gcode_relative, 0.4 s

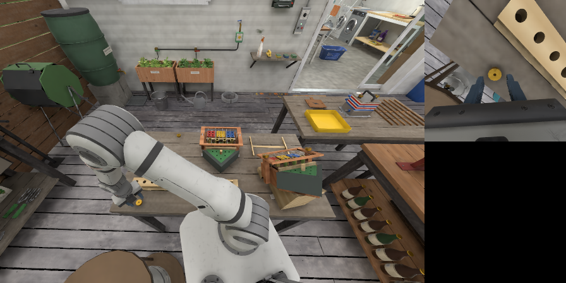R 337 425 48, 0 0 -100, 48 -87 0, 43. Base. Head -17 50. Camera -3 128 789, 62 -19 -76, -29 -96 0

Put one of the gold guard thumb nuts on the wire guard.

G91 G1 X-0.1 Y1.1 Z-2.1 A-0.4 B-0.2 C0.3 S43.0
